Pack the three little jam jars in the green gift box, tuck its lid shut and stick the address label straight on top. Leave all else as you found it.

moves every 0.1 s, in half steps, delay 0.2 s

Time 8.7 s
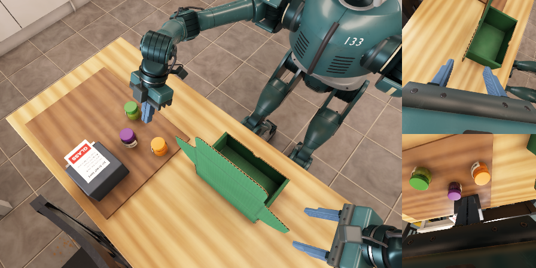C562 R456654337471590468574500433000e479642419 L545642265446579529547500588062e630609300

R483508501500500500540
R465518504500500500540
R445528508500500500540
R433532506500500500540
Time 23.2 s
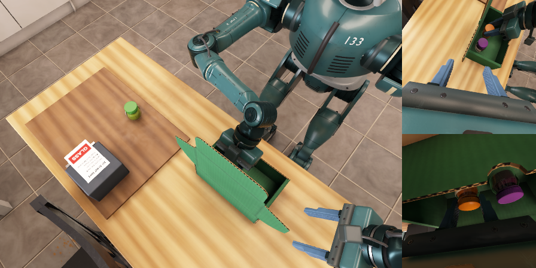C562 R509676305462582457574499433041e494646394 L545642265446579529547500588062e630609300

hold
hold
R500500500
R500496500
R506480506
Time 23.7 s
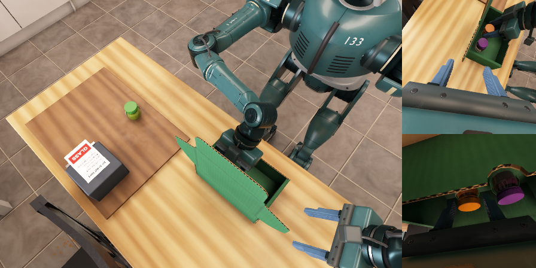C562 R509677305462582458574500433056e494645394 L545642265446579529547500588062e630609300

R511460512e501488498
R514442515
R511430512
R502414513
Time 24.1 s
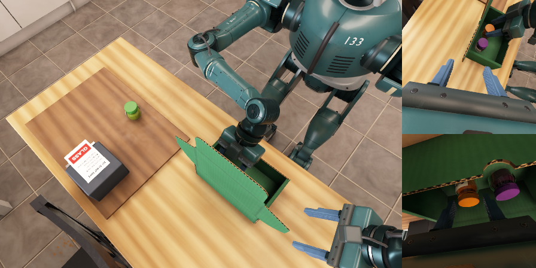C562 R511671307462582458574500433056e494643393 L545642265446579529547500588062e630609300

R486414517501500498500
R455442536
R427480557503500497500
R414504567506500496500e451518568
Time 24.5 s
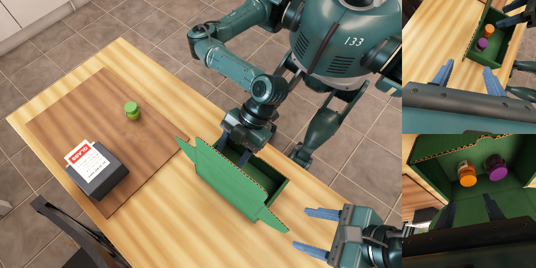C562 R508653312462582458575500433056e492634396 L545642265446579529547500588062e630609300

R411512568506500496500
R413514569506500496500
R413512569504500495500
R412514571504500495500
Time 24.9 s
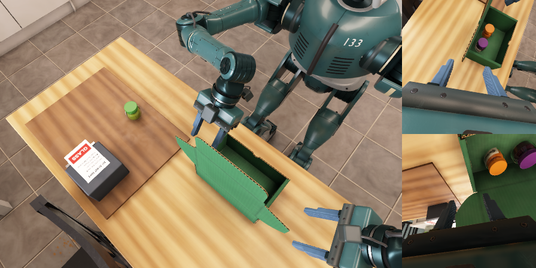C562 R489655326465585461575500433056e482638413 L545642265446579529547500588062e630610300

R413514569506502496500
R413512569505502497500
R413514569505500497500
R412514571506500496500
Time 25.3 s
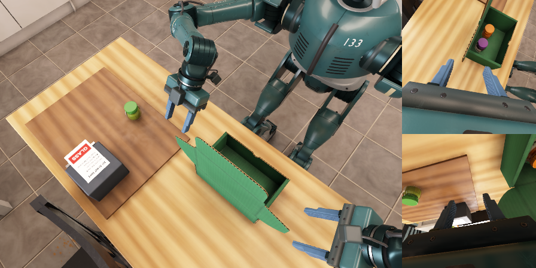C562 R472657339467587463574500433056e477640429 L545642265446579529547500588062e630610300

R413514569504500495500
R413512569503500497500
R415512567505500497500
R430510555505500497500
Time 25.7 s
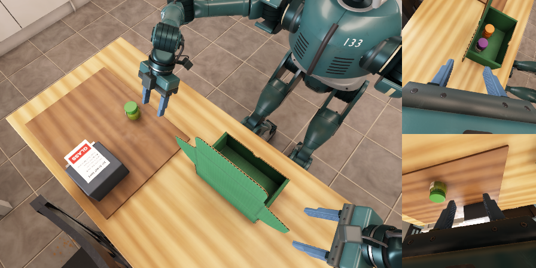C562 R451661356470589466575500433056e475642443 L545642265446579529547500588062e630610300

R447508540
R472504522501502498500
hold
hold
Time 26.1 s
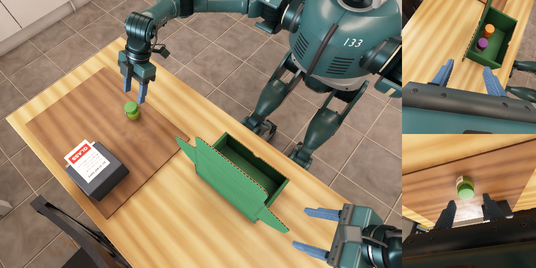C562 R439662365472590468575500433056e475643449 L545642265446579529547500588062e630610300

hold
hold
R496516492502500501504
R494532486
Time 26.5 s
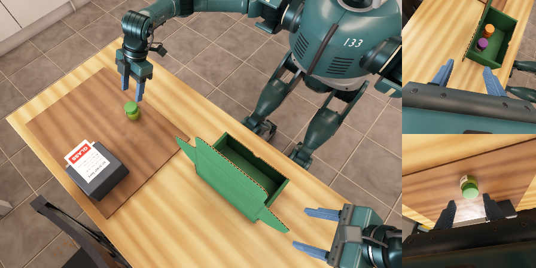C562 R439662365472591468574500433056e475643449 L545642265446579529547500588062e630610300

R491544482
R488544484
R488540486
R490534486
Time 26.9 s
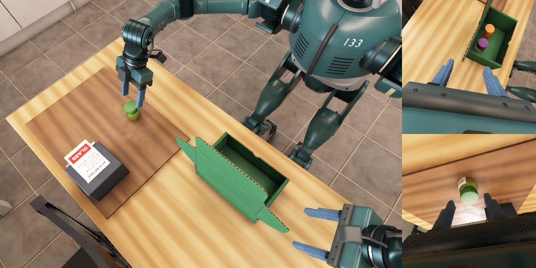C562 R437669362472591469574500433060e475645447 L545642265446579529547500588062e630610300

R494520492
hold
hold
hold
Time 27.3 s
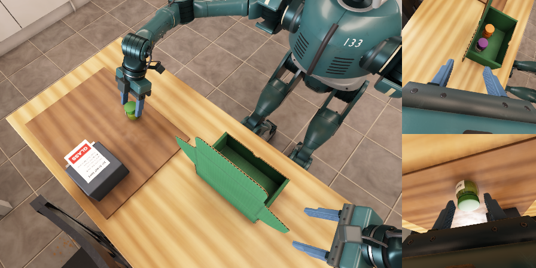C562 R436675360472591469574500433060e475647445 L545642265446579529547500588062e630610300

R498500499500500500460
R500500500500500500460
R500500500499500502460
R500500500500500500460
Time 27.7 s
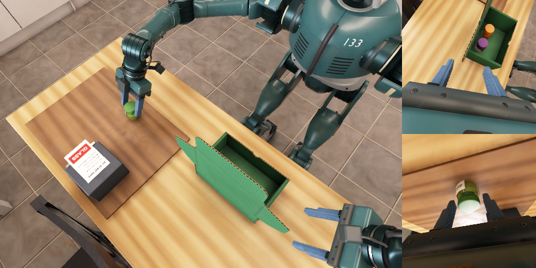C562 R436675360472591469574500433043e475647445 L545642265446579529547500588062e630610300

R500500500500500500490
R500500500500500500490
R500496500500500500490
R500476500
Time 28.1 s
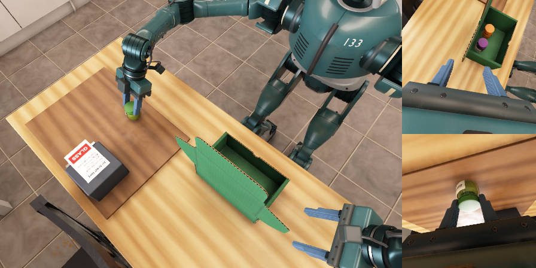C562 R436675360472591469574500433041e475647446 L545642265446579529547500588062e630610300

R503450497
R518428489
R535420477
R557430466
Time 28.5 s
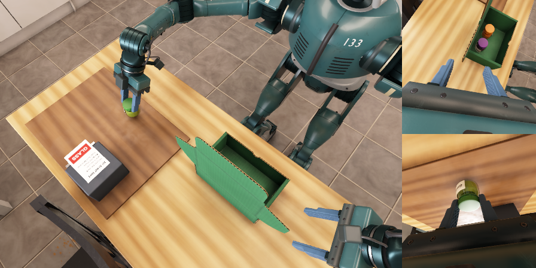C562 R438664359472591469574500433041e475643443 L545642265446579529547500588062e630610300

R573446454
R584466447
R587482444
R589494444
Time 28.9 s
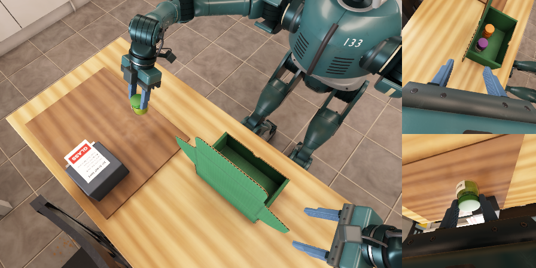C562 R454654349471591469574501433041e476638434 L545642265446579529547500588062e630610300

R592496443
R591498445
R592500443
R589500444
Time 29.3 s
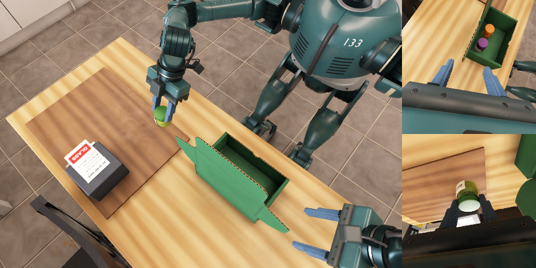C562 R471653338471591469574501433041e478636423 L545642265446579529547500588062e630610300

R591500445
R591498445
R592498443
R590498443e543472438
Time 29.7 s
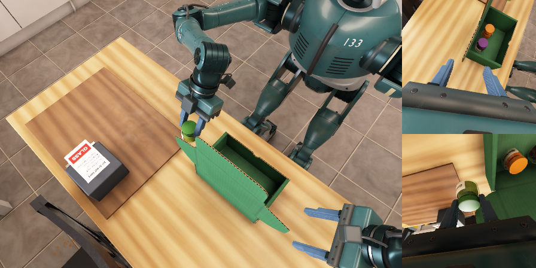C562 R494653325472591469574500433041e484634409 L545642265446579529547500588062e630610300

R589500444e546472441
R589498446
R589498446
R576498453
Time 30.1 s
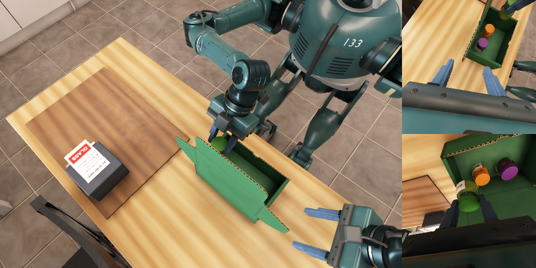C562 R511653314472591469574500433041e495629395 L545642265446579529547500588062e630610300

R558498464
R531500481
hold
hold
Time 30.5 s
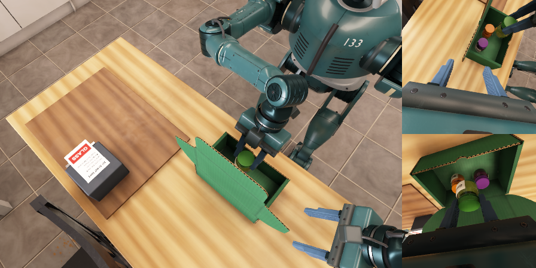C562 R523653306472591469574500433041e504627386 L545642265446579529547500588062e630610300

R499498502
hold
hold
R501524503
R503552505
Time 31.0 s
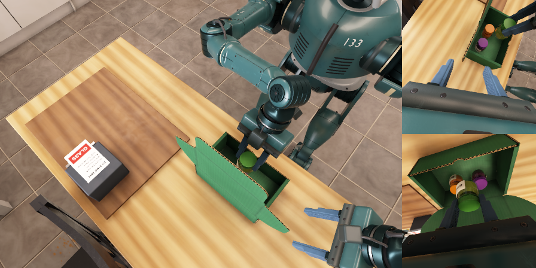C562 R523653307472591469574500433041e504627386 L545642265446579529547500588062e630610300

R501572504
R501576503
R499568502
R500554500
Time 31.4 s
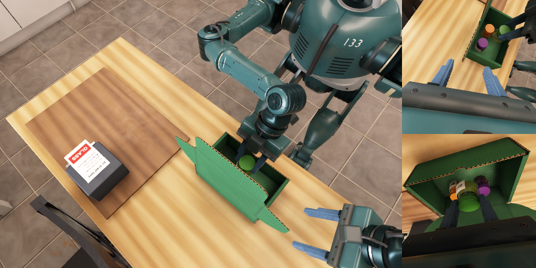C562 R524665307472591469574500433041e501635387 L545642265446579529547500588062e630610300

R502540501
R500528500
R500514500
hold
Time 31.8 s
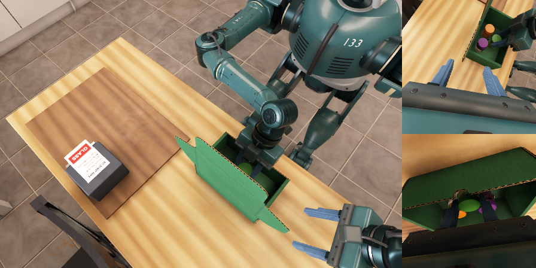C562 R524676307472591469574500433041e500639388 L545642265446579529547500588062e630610300

hold
R500502500500500500521
hold
hold
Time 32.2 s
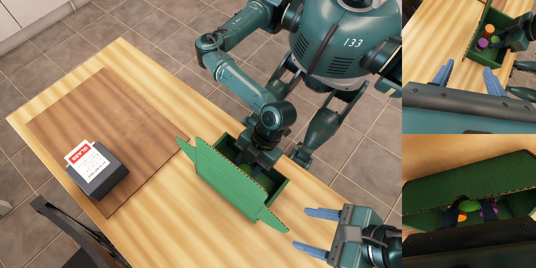C562 R524677307472591469574500433042e500640388 L545642265446579529547500588062e630610300

hold
hold
hold
R503488503
R506470508
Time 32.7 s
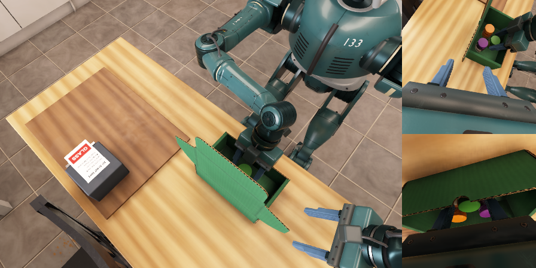C562 R524677307472591469574500433062e500640388 L545642265446579529547500588062e630610300

R510450509500502500500e502484501
R512436510499506496500
R510428509499514491500
R504422508499524485500e510446501
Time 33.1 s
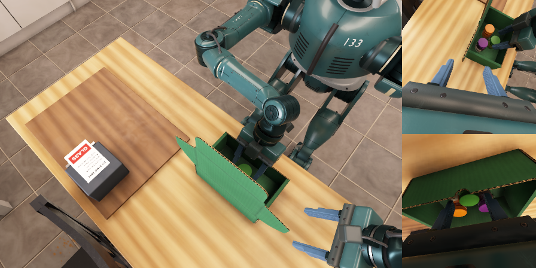C562 R525669309472591469574499432062e500636388 L545642265446579529547500588062e630609300

R496428507500530481500e509444505
R484442512500532479500e500454515
R476460515498532479500e489468522
R469474519498532479500e482482524
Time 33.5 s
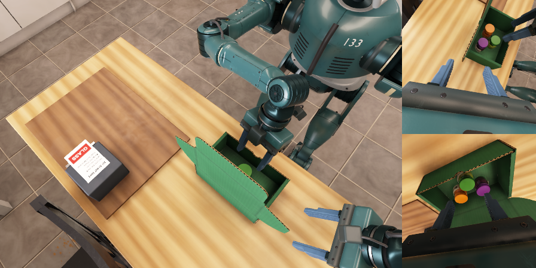C562 R525654311477594473560491420062e502625389 L545642265446579529547500588062e630610300

R465482523498532479500
R461486523498532480500
R460488525498532480500
R463488524498530479500e475490532
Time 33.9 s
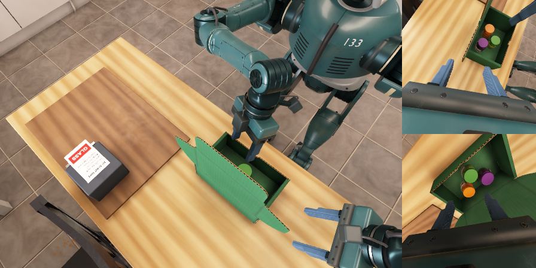C562 R517648316487596476533482408062e497623394 L545642265446579529547500588062e630610300

R461488523498530479500e477486533
R461486523498532480500
R461488523500532481500
R463488524500532479500
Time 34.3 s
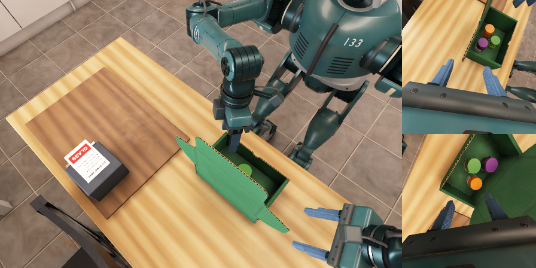C562 R510645320496597477511477403062e492622401 L545642265446579529547500588062e630610300

R461486523498532479500
R461486523498532479500
R461488523498532480500
R462488521498532480500
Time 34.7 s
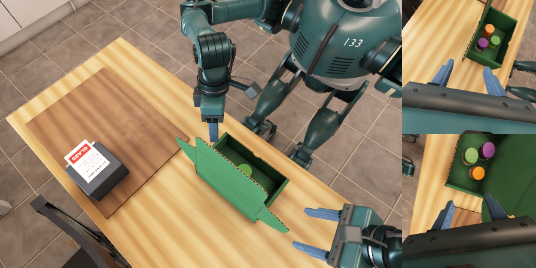C562 R502642325505597476484477404062e488623406 L545642265446579529547500588062e630610300

R464488520498530479500
R465486516500530479500
R465490510500532481500
R468492502498532480500
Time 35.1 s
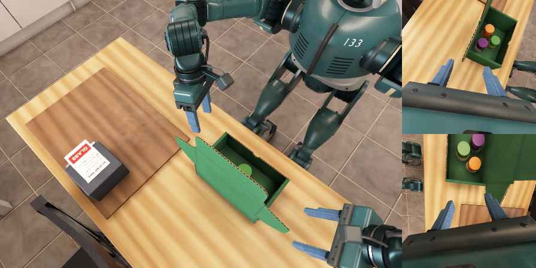C562 R493639330515595472456481412062e485624411 L545642265446579529547500588062e630610300

R470494497498532479500
R474494490498532479500
R476496482498532480500
R478498478498532480500
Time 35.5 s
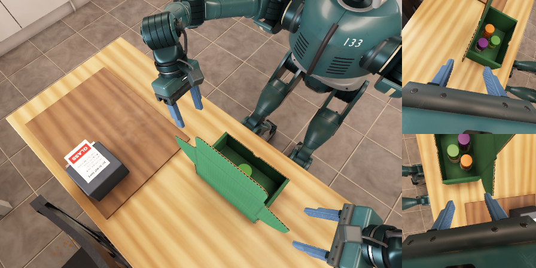C562 R487638330522592467436488424062e484625413 L545642265446579529547500588062e630610300

R481500479499528483500
R485500481500522485500
R492500487499514491500
hold
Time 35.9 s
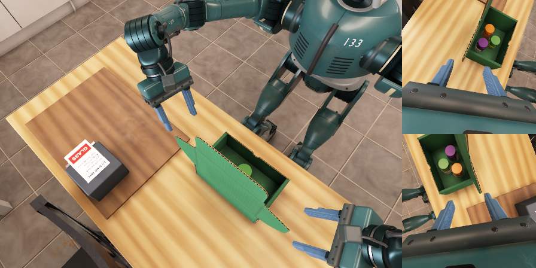C562 R482637325527588461419499442062e485625410 L545642265446579529547500588062e630610300

R498500499
R500500500500500500500
hold
R501508496 L497508503
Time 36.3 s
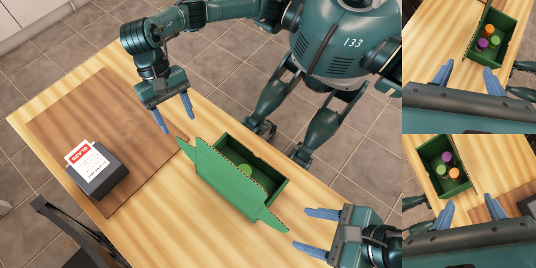C562 R481637325527587460417500444062e485626410 L545642265446579529547500588062e630610300

R503520490 L493520510
R507532485 L488530513
R509538484 L481532513
R509536484 L479530512
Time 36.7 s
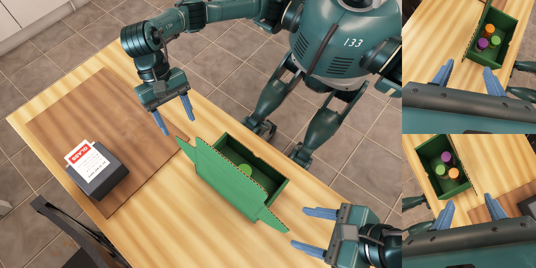C562 R482640323527587460417500444062e485628410 L544645267446579529547500588062e631611300

R509534484 L479528512
R508524488 L485520508
hold
L499502502
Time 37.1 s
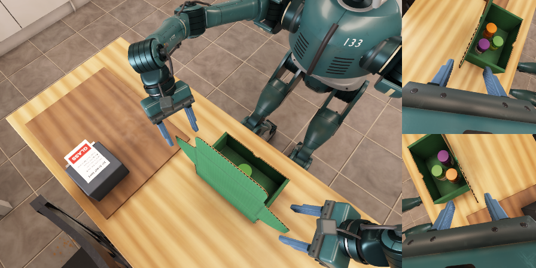C562 R484648320527587460417500444062e485631409 L540651269446579529547500588062e629612299

hold
hold
R500500500500500500460 L501500498500500500460
R500500500500500500460 L501500498500500500460
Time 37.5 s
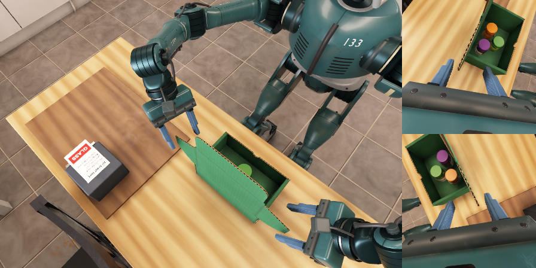C562 R484648320527587460417500444062e485631409 L539652270446579529547500588062e629612299

R500500500500500500460 L500500500500500500460
R500500500500500500460 L500500500500500500460
R500500500500500500461 L500498500500500500460
hold
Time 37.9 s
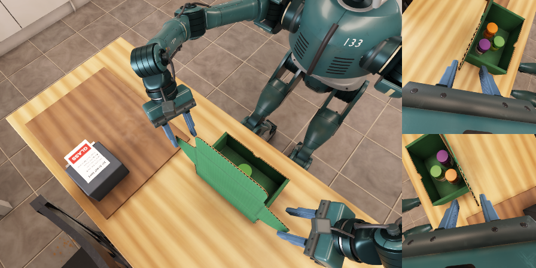C562 R484648320527587460417500444030e485631409 L539652269446579529547500588032e629612299

hold
hold
hold
R497502501 L500502500
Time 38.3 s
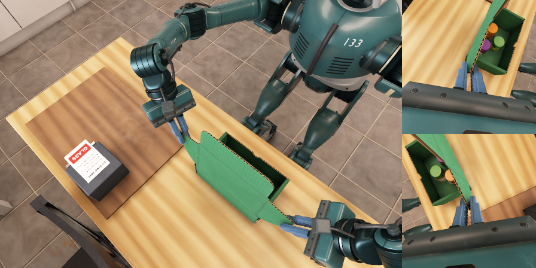C562 R485648319527587460417500444003e485631409 L539651270446579529547500588003e629612299

R499502502500506500500 L501502503500496500500
R503502503500514500500 L503502505500488500500
R506502506502522501500 L503502509500480500500
R508502507503528499500 L506502513503474499500
